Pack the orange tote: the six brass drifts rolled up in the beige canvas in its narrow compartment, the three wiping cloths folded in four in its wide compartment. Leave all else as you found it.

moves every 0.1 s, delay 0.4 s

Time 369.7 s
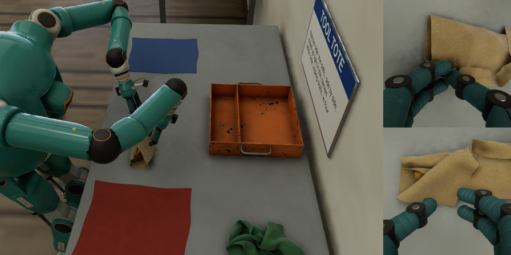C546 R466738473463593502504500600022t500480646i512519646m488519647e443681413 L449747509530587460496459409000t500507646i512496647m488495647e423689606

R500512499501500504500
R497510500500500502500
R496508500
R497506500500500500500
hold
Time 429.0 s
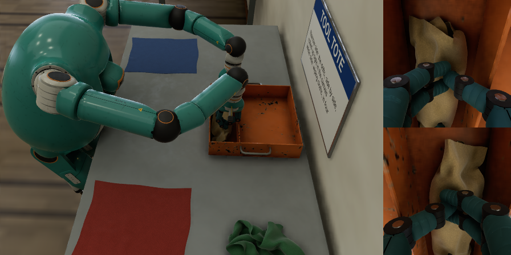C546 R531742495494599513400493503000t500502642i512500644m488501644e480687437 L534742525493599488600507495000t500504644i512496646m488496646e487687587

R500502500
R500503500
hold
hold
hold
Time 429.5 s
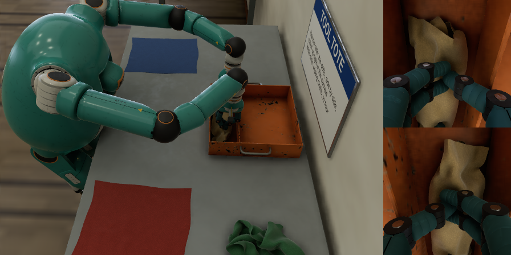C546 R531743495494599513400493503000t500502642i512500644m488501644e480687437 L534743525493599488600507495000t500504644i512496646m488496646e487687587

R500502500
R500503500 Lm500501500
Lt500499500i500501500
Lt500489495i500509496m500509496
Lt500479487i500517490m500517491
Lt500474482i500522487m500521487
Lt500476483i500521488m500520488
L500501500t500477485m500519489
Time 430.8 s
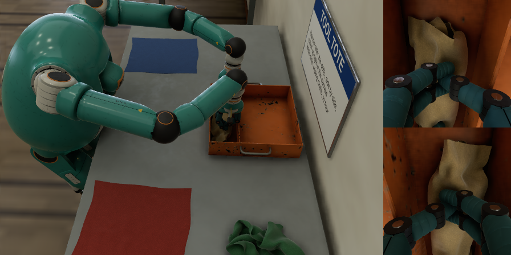C546 R531744495494599513400494503000t500502641i512499644m488501644e480688436 L534743525493599488600507495000t500499641i512500644m488499644e487688587

hold
R499502500500500502500 L500501500
R498502500 L498502500500500501500
R496502500500500503500 L497502500500500502500
R495501500500500503500 L496501500500500503500
R494501500500499503500 L495500500500501503500
R494502500500499503500 L495500500500501503500
R494502500500500503500 L495500500500500503500
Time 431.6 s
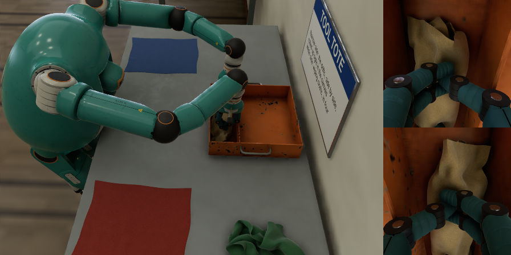C546 R531744495493599513400493503000t500502642i512499644m488501644e480688437 L533744525493599488600507495000t500498642i512500644m488499644e487688587

R494502501500500503500 L495500500
R494502501500500503500 L495500501500500502500
R494502500500500503500 L495500501500501503500
R495502500500499503500 L495501500
R495502500500499503500 L496500499500500502500
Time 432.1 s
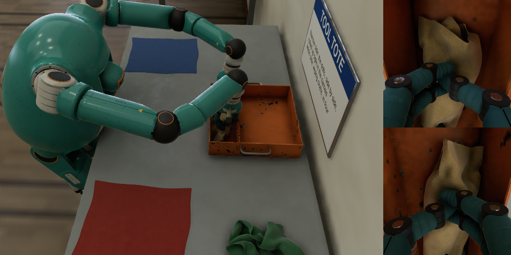C546 R529744495489599513401489502000t500502642i512499644m488501644e480688437 L531744525487599488599512494000t500498642i512500644m488499644e487688586

Ri500484491 L498500500t500481487i500516491m500516491
Lt500487491i500511494m500511494
Rt500516489i500488493m500486492 Lt500493495i500507497m500507497
Rt500511494i500492496m500490496 Lt500499498i500502499m500502499
Rt500506497i500496498m500494498 Lt500504501i500497501m500497501
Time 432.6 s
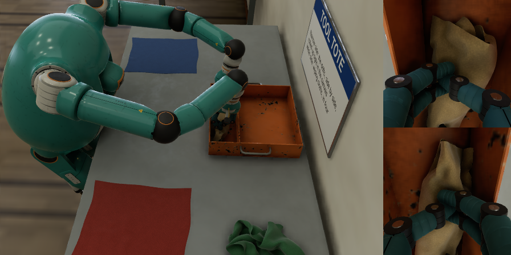C546 R526744495484598512401484502000t500502641i512498643m488501644e480688437 L528744525484598488599516494000t500498642i512500644m488499644e487689587

L500497500t500504501i500497501m500496501
Rt500511494i500492496m500491495 L501494500500500499500i500497501m500497501
Rt500514492i500489494m500488494 L503490500500500498500t500503501
Rt500516490i500487493m500486493 L504489500500500497500t500503501m500498501
Rt500511493i500491495m500490495 L506491500500499495500i500497501
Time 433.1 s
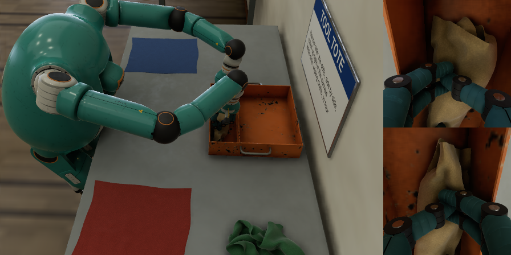C546 R525744495483598512401483501000t500501642i512499644m488502645e480689437 L528744525483598488598517494000t500501642i512498645m488497645e487689587

Rt500507496i500494497m500493497 L508495499500499493500t500503501
L509498499500499492500t500504501
Rt500508496 L510500500500499491500m500497501
Rt500511494i500492496m500490496 L508503500499499492500i500497501
Rt500514492i500489494m500488494 L506506500499499494500
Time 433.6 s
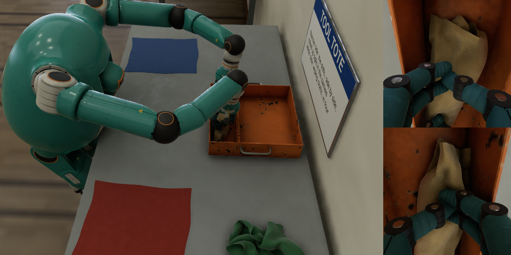C546 R525744495483598512401483501000t500501642i512499644m488502645e480689437 L529740525487599488599512495000t500502642i512497645m488496645e487686588

Rt500517490i500487493m500486493 L504507500500499495500
Rt500519487i500485491m500484490 L502506500t500496498i500503499m500504499
Rt500521485i500483490m500482489 L500503500500500498500t500484492i500512494m500513494
Rt500520486m500482490 L500501500t500476484i500520488m500521488
Rt500515491i500488494m500487494 Lt500479486i500518489m500518489
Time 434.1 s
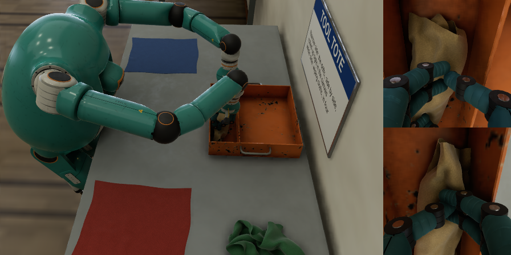C546 R525744495483598512401483501000t500501643i512499644m488502645e480689437 L534740525501599487600499496000t500505642i512495646m488494646e487687590

Rt500509495i500493496m500492496 Lt500488492i500512494m500512494
Rt500507496i500494497m500493497 L500501500t500495497i500506498m500506498
Rt500509495i500493496m500492496 L499503500t500501500i500501500m500501500
Rt500508496i500493497m500493497 L498505501t500506503i500496502m500497502
Rt500511493i500491495m500490495 L499504501t500506503i500496502m500496502
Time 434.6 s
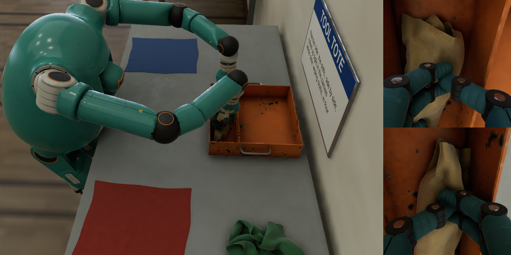C546 R525744495483598512401483501000t500502642i512499644m488501645e480689437 L535742525505599488600494497000t500499639i512499644m488499644e487687591

Rt500510494i500492496m500491496 Li500498501m500498501
Rt500513492i500490494m500489494 Lt500493497i500507497m500507497
Rt500508496i500493497m500493497 Lt500481489i500517491m500516491
Lt500476485i500521488m500521488
L500501500i500520488
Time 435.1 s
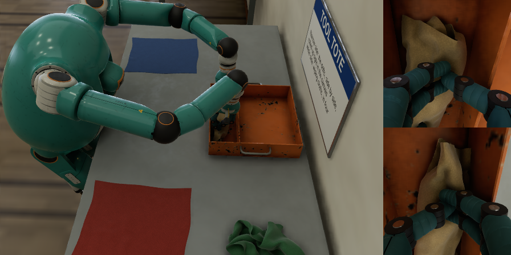C546 R525744495483598512401483501000t500501643i512499645m488501645e480689437 L534743525505599488600494497000t500502641i512496646m488496646e486688592

Rt500512493i500491495m500490495 L500502500
Rt500515491i500488493m500488493 L500502500t500481487
Rt500517489i500486492m500485492
Rt500516490i500487493m500486493
Rt500510494i500492496m500491496 Lt500480487i500519489m500519489
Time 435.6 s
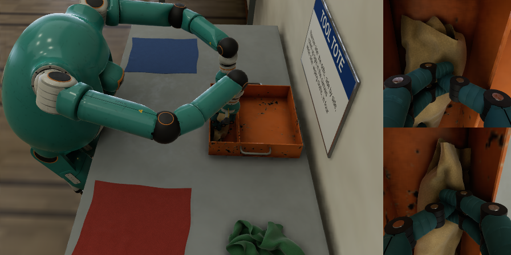C546 R525744495483598512401483501000t500501643i512499645m488502645e480689437 L534744525505599488600494497000t500498640i512499645m488499645e486688592

Rt500508496i500494497m500493497
L500501500
Rt500512493i500491495m500490495 L500502500
Rt500515491i500488494m500488494 L500502500
Rt500517489i500486492m500485492
Rt500516490m500486493
Rt500510494i500491496m500491496
Rt500508496i500493497m500493497 L500501500
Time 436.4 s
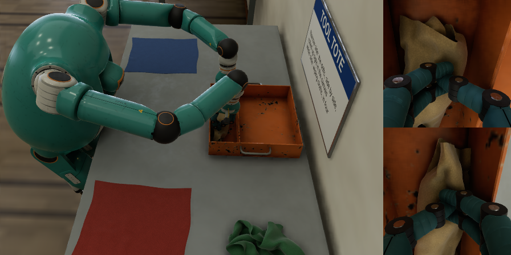C546 R525744495483598512401483501000t500501643i512499645m488501645e480689437 L534744525505599488600494497000t500497641i512499645m488499645e486689592

L500502500
Rt500512493i500490495m500490495 L500503500
Rt500515491i500488493m500487493
Rt500518489i500485492m500485492
Rt500517489i500486492m500486492 Lt500481487
Rt500511493i500491495m500490495
Rt500509495i500493496m500492496
hold
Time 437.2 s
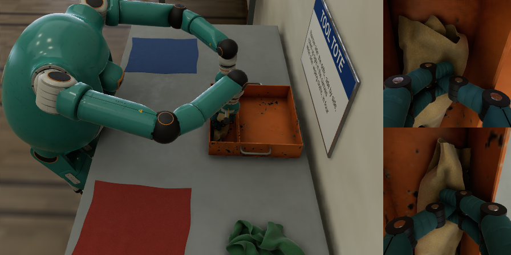C546 R525744495483598512401483501000t500501643i512499645m488501645e480689437 L534745525505599488600494497000t500497641i512499645m488499645e486689592

Rt500512493i500490495m500490495 L500503500
Rt500515491i500487493m500487493 L500504500
hold
Rt500509495i500492496m500492496
hold
Rt500510494m500491496
Rt500515491i500488494m500487494 L500503500500500502500
Rt500518489i500485492m500485492 L499503500500500503500
Rt500520486i500483490m500483490 L497503500500501505500
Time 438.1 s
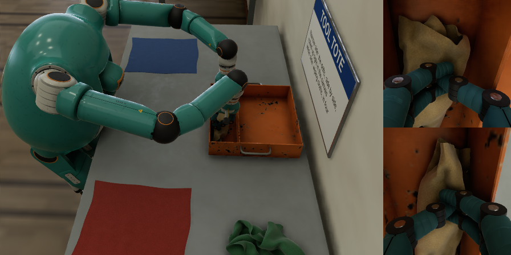C546 R525744495483598512401483501000t500501643i512499645m488501645e480689437 L534745525506599488600494497000t500497641i512499644m488499645e486689592

Rt500522484i500481489m500481489 L496502500500501506500
Rt500523483i500481488m500480488 L496501500500500506500
Rt500519487i500484491m500483491 L495501500500501506500
Rt500514492i500488494m500488494 L496501500500501506500
Rt500509495i500493496m500493496 L496501500500501506500
Rt500509495i500493496 L495501500500501506500
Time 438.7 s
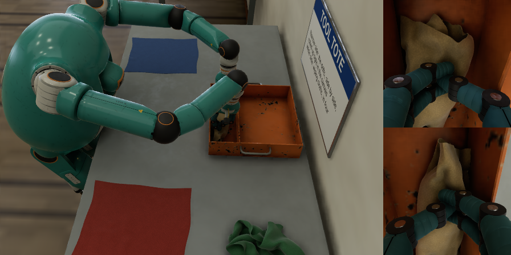C546 R525744495483598512401483501000t500502643i512498645m488500645e480689437 L533745525500599488600500496000t500497641i512500644m488499645e486689590

Rm500492496 L494501500500500505500
L495500500501500505500m500518489
L496500500501501505500
L497500500500501504500
hold
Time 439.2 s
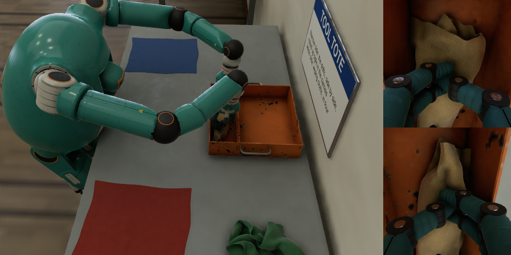C546 R525744495483598512401483501000t500502643i512499645m488501645e480689437 L530746525489599488599510495000t500497641i512499644m488499644e487689588

hold
hold
R500497500t500507496i500493497m500493497 L500497500500500499500t500483488i500517490m500516490
R501493499500500499500t500494500i500506500m500505500 L501493501t500499497i500502497m500502497
R501487497500501498500t500477502i500517501m500521501 L501487502500499498500t500522504i500482502m500482502
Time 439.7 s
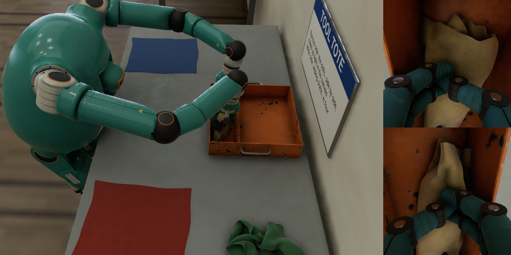C546 R525744495483598512401483501000t500502643i512500645m488501645e480689437 L528746525482598489598517494000t500497641i512499644m488499644e487689586

R501484495500501497500t500472503i500523501m500527501e500488491 L501483504501499497500t500532505i500476502m500476502
R501483490498500496500t500474504i500528503 L501482508502500497500
R500484486497500496500t500484501i500518501m500515501 L500482512502500497500t500518502i500483501m500483501
R500484483497500496500i500510500m500508500 L500483516502500496500
R499485481497500496500m500503500 L500484517503500495500
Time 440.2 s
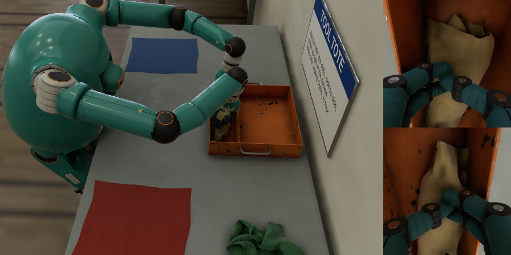C546 R526740494485598513401485502000t500492643i512507645m488511646e480687436 L528742526485598488599515495000t500505641i512492645m488492645e487688587

R498486480496500497500 L500485518504500496500
R498486481496501497500 L500485518504500496500
R499487482496501496500 L500486517503499496500
R499489484497500497500 L500487515503499497500
R499491487497500498500 L500489512503500497500
